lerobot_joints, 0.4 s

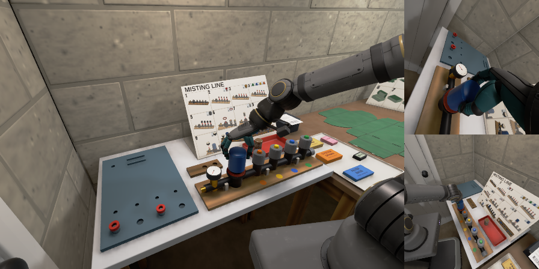R joints -101 -25 -79 129 10 35 -65, 360 174 946, 0 0 -100, 25 97 0, 46, tips 11 10 104, 20 68 105, 5 68 105. Torso joints 504. Camera -81 320 1283, 86 -8 -50, -11 -99 -3
{"j1.pos": -101.0, "j2.pos": -24.9, "j3.pos": -79.1, "j4.pos": 128.8, "j5.pos": 10.5, "j6.pos": 34.9, "j7.pos": -64.8, "grip.pos": 57, "thumb_x.pos": 11.2, "thumb_y.pos": 9.8, "thumb_z.pos": 104.4, "index_x.pos": 20.3, "index_y.pos": 68.0, "index_z.pos": 105.3, "middle_x.pos": 5.5, "middle_y.pos": 68.2, "middle_z.pos": 105.3, "t1.pos": 504.4}

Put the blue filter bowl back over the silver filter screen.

{"j1.pos": -48.8, "j2.pos": -15.3, "j3.pos": -19.7, "j4.pos": 140.6, "j5.pos": -14.8, "j6.pos": 17.4, "j7.pos": 11.8, "grip.pos": 38, "thumb_x.pos": 15.6, "thumb_y.pos": 36.5, "thumb_z.pos": 99.4, "index_x.pos": 18.4, "index_y.pos": 56.8, "index_z.pos": 104.4, "middle_x.pos": 5.1, "middle_y.pos": 55.9, "middle_z.pos": 102.3, "t1.pos": 505.2}
